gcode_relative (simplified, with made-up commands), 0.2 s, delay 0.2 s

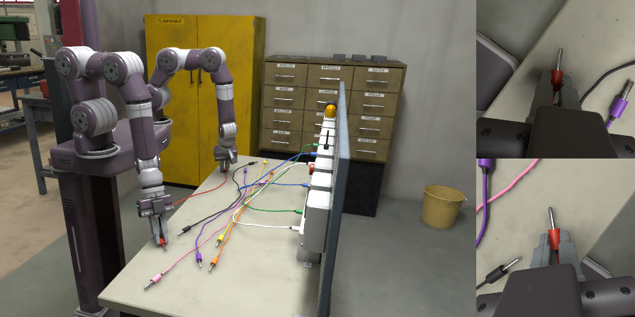R 306 -279 17, 29 -30 -91, -72 -70 0, 13. L 316 296 17, -17 35 -92, 89 46 1, 13. Base. Camera 738 -1055 591, -24 91 -35, 96 27 2

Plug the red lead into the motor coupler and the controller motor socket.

T1 G91 G1 X1.3 Y2.7 Z4.1 A0.1 B0.0 C0.2 S0.0
T2 G91 G1 X2.2 Y-3.4 Z4.2 A0.0 B0.2 C-0.2 S0.0
